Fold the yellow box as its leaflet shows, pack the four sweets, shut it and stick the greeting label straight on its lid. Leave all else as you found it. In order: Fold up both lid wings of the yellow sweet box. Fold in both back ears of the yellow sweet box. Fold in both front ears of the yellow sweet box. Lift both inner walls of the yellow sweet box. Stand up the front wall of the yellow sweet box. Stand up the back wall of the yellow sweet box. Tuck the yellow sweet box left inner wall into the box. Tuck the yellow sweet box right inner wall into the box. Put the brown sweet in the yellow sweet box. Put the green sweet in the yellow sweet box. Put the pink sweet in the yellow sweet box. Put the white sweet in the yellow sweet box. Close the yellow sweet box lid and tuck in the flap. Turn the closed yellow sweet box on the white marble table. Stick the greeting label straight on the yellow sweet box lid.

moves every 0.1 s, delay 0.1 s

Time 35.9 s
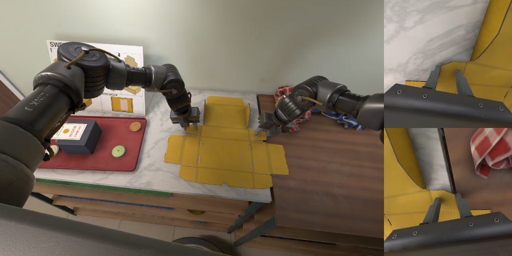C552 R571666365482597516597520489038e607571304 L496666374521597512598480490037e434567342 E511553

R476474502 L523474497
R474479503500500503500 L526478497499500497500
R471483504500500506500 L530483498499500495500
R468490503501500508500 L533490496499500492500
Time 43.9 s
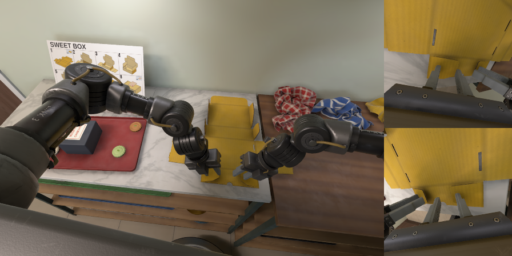C552 R540663318461592505591539490036e622579292 L517663320539592495591461490036e433578339 E511553

R523482496499500491500 L478481501501500509500e504472506
R527489496499500490500 L472489502501500510500
R524496497499500492500 L475495503501500508500
R513499499 L486500503
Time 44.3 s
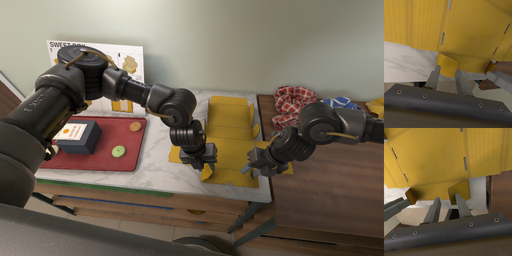C552 R548656317471596504595530489036e623571294 L509656321529596497595470489036e434568342 E511553

R504500500 L495501501500500502500
hold
hold
R508499521499501496500e490489511 L504500522500501504500
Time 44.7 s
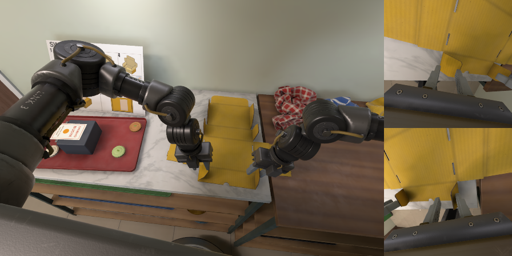C552 R551656316474597503596526489036e623570293 L506655322526597497596474489036e433567342 E511553

R518499540499503492500 L505499543501502507500
R534501544499503492500 L492501553501502508500
R546507530499502494500 L471507545501502507500
R557509518499500496500 L455509536
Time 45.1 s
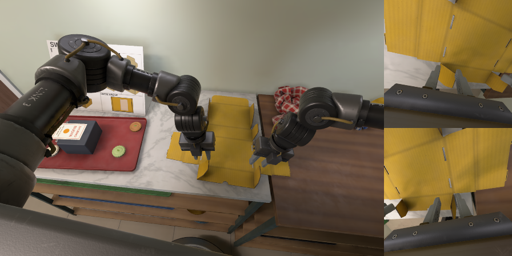C552 R557655328481598503597519486036e620566297 L506655334519598497597481487036e437563342 E511553

R557509511500500497500 L449509527501500503500
R559510508500500497500 L445511525e459498497
R555512507500500497500 L448513523501500502500
R545515507 L459515520500500502500
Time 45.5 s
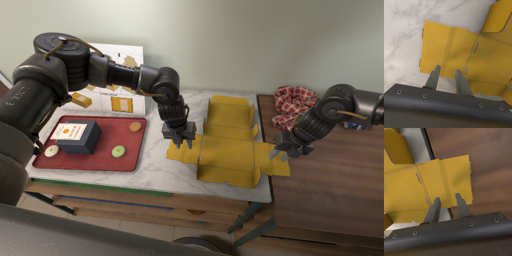C552 R579659333486599502598514486036e627565292 L487659346514599498598486487036e424563342 E511553

R530518505 L472517513
R515519502500500499500 L486518507500500501500
R505517501 L495517503
R495511501501500498500 L504512500501500501500
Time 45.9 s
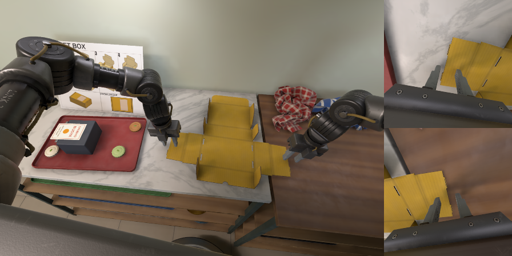C552 R593666335487599501598513486036e629567288 L475665352512599498598488486036e416565340 E511553

R491505501 L509506499501500502500
R487503501500500498500 L513503498501500502500
R486503503499500498500 L517503497500500501500
R487503503499500498500 L515503498500500501500
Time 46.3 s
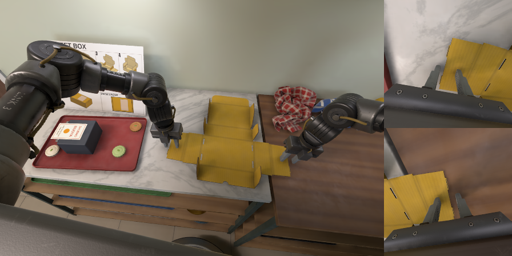C552 R591668336490600502599510486037e627569291 L477668352509600499599491486036e420567341 E511553

R488502503500500498500 L512502499500500502500
R491501502500500499500 L509501499
R493499501500500500500 L509499499500500500500
R493496501500500499500 L509496499500500501500
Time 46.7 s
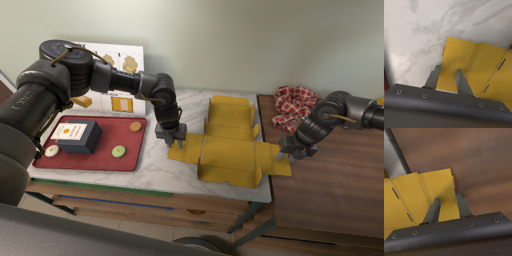C552 R588668336495600501599505485037e624569294 L479668352505600499599495486037e426567342 E511553

R493493501500499498500 L509493499500500502500
R492489502500499502500 L509489499500500498500
R490486502501499508500 L510486498499500492500
R488484502502500511500e513491490 L512484498499500489500
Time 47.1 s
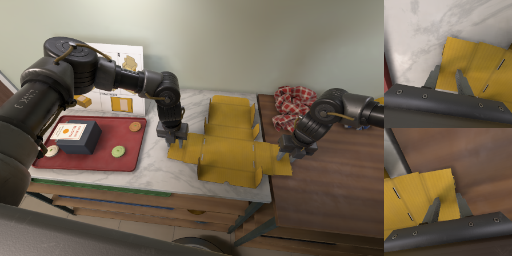C552 R588666336498600500599502485039e623568294 L479666351501600500599499486038e428565342 E511553

R486483502502499511500 L514483498499500489500
R484484502502499512500 L516484497498500488500
R482486502502499512500 L518485497498500487500
R481489503501499512500 L519488497498500487500
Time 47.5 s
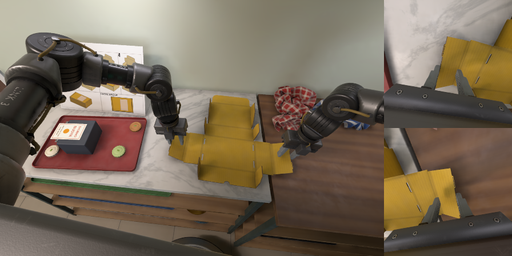C552 R586660337488599502598512485039e627564291 L482660352512599498598488486039e421562342 E511553

R490491502501500510500 L511491499499500490500
R500496501 L501497500499500495500
R510505497500500501500 L491504501
R516511497499500497500 L484510502500500502500
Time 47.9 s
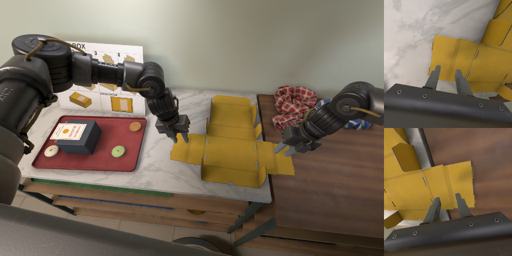C552 R581656337475597504596525486036e630564288 L487657350524597497596475486036e416563340 E511553

R520514497499500496500 L480513503501500504500e496502499
R525515497500500497500 L473516504e489503497
R529517496 L471517504e483505495
R518518497 L481518502
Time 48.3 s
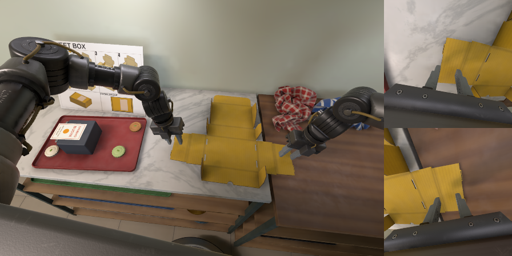C553 R589661336479598503597521486036e631566287 L479661352521598497597479486036e413564339 E511553

R500517499 L500516499
R485511502 L515511498
R479502504 L521503498
R480492504500500500500 L521492497
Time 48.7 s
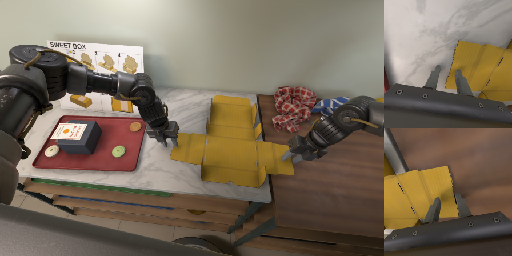C552 R592667336480598503597521486036e631569286 L476667352520598497597480486037e412568339 E511553

R486482502 L515483498
R479474503 L521474497
R470473504 L530472496
R471479504 L528479496
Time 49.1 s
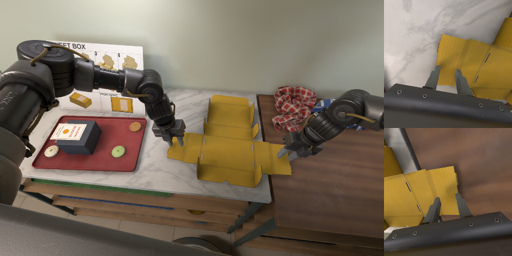C552 R585662336480598503597520486036e629567289 L483662351520598497597480486036e417565340 E511553

R470483505 L531483496
R470482505500500502500 L530482496499500499500
R473478504500500503500 L527478496499500497500
R473476503500500504500 L527476496499500496500
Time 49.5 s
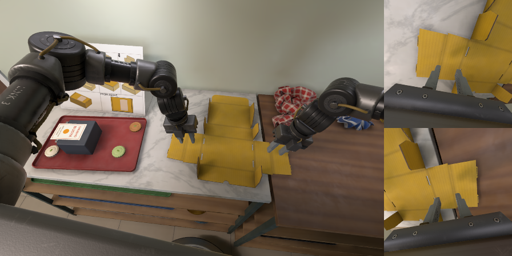C553 R573654338479598503597521486036e625564293 L494655349521598497597479486036e425562342 E511553

R471478503501500505500 L528478495500500495500e513487502
R468483504501500506500e491494508 L532483495500500495500e515492502
R467489505501500506500 L533490495499500494500e517499501
R465496505500500506500 L536496495499500494500
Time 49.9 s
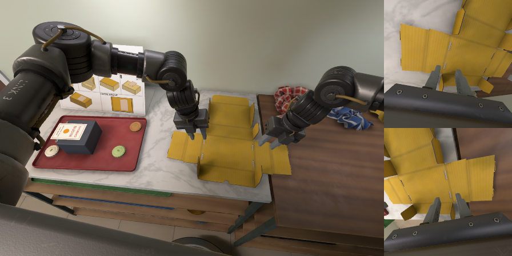C552 R562646340473596504595527486036e623561296 L505646348527596497595473487036e430557343 E511553

R467499505501500505500 L532499496499500495500
R483491502500500501500 L516490497500500499500
R502479500500500497500 L498479500501500503500
R518473498499500493500 L482473502501500506500
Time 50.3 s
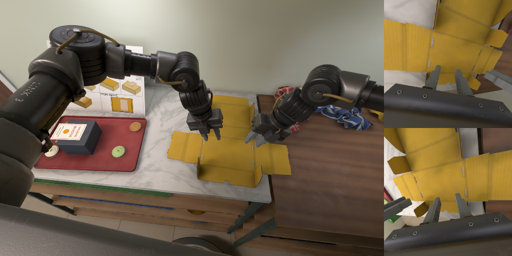C553 R551644341468595505594532486036e618562299 L517645346532595495594468487036e437559342 E511553

R522476496499500493500 L477476502501500507500
R516485497499500495500 L483485502
L493494501500500503500
hold
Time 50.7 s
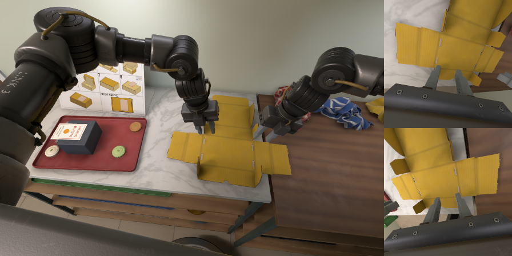C552 R558635341475597504596525486036e619554299 L510636347525597497596475486036e435550343 E511553

hold
hold
R518509497500500498500 L482509504500500501500
R536518495500500497500 L464519508501501502500
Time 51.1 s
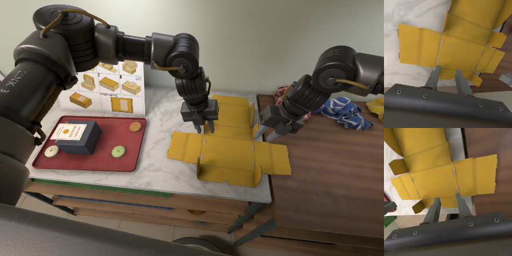C552 R558636340476597503596524486036e619554299 L510635347524597496596476487036e435550343 E511553

R548525494499501496500 L453526511501501504500
R548526495499501497500 L453526511501501504500
R547527495500501496500 L455526511500500504500
R545529494500501496500 L456529509500500504500e474512496
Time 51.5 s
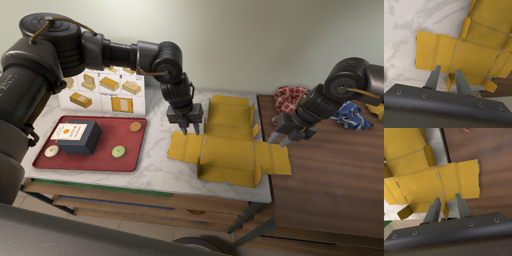C552 R573644339480598503597520485036e626557293 L495644351520598497597480485036e425554342 E511553

R539534494500500496500e510512489 L462534507501501503500e481514496
R532538495499500497500 L468539505501501503500
R522537496500500497500 L478537504501500503500
R513532498 L487532502
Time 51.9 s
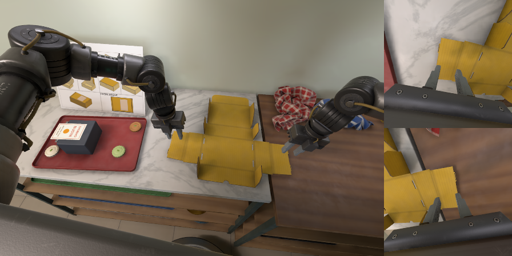C552 R589656337485599502598516485036e630562289 L480656354516599498598484484036e417560341 E511553

R505526499 L495525501
R500520500 L500520499500500500500
R493512501 L506512498
R488504502 L512505498
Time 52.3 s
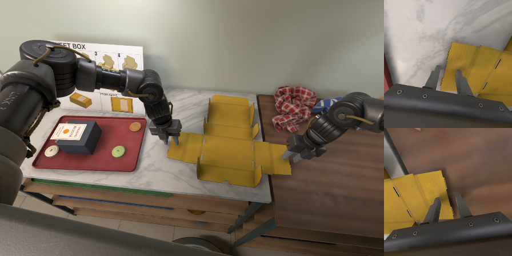C552 R592667336486599502598514485036e629569288 L476667354514599498598486485036e417567340 E511553

R485502502500500499500 L515502498500500501500
R487501503499500499500 L515501498500500501500
R491498502499500499500 L510498499500500502500
R494494502500500499500 L508494500
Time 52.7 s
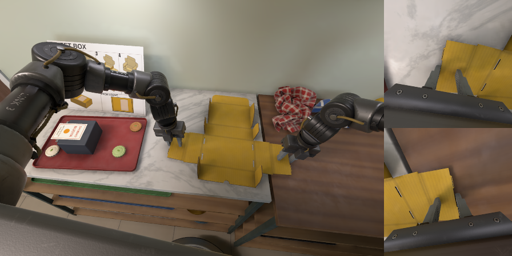C552 R589668337489599502598512484037e626570291 L480668354511599498598489485037e422567341 E511553

R492489502 L509489499
R491485502501500503500 L510485498500500496500
R489484502501500505500 L511483498500500494500
R487484502501499507500 L513484498499500493500
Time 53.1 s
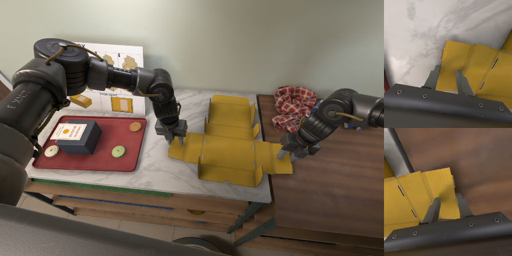C552 R588665337491600502598509484038e626568292 L481665354509600498598491485038e423565341 E511553

R485485503501499508500 L515484497498501492500
R484487503502499509500 L516486497498501491500
R488492502501500507500 L513492498499500493500
hold
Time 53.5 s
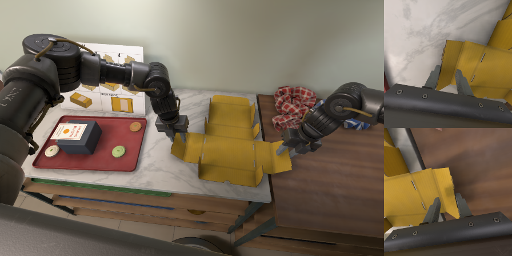C552 R584659338483599503597517485037e628565291 L484659353517598497597483485036e420563341 E511553

hold
L502499500
hold
R492498501 L509497499500500499500
